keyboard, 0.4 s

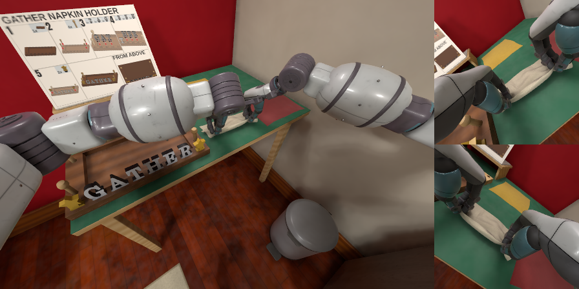R 146 426 539, 0 100 -1, -62 1 79, 0, tips 25 52 153, 29 70 153, 7 61 154. L -3 426 456, 0 100 0, 39 0 -92, 0, tips 22 -55 153, 31 -72 155, 6 -65 152. Base. Camera 458, 0 75 67, 100 0 0

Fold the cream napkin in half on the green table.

R> d7 r9 s11 L> d9 r8 s14
